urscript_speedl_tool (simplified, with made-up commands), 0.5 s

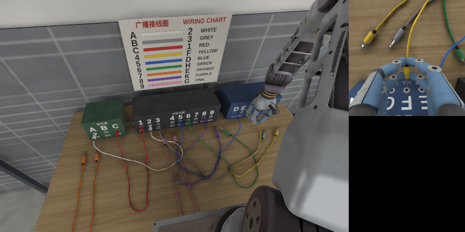R 402 585 527, 0 100 -2, -98 0 -18, 0, tips 19 -6 146, 18 6 145, -18 11 146, -18 -12 147. Base. Head -10 47. Camera 637, 0 73 68, 100 0 0

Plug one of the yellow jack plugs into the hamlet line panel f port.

speedl(in_tool([-0.025, -0.002, -0.003, 0.00, -0.06, -0.05]), a=5)
rq_move(255)
set_thumb([0.000, 0.000, 0.000])
set_index([0.000, 0.000, 0.000])
set_middle([0.000, 0.000, 0.000])
set_ring([0.000, 0.000, 0.000])
set_base([0.000, 0.000, 0.000])
set_head([0.00, 0.00])
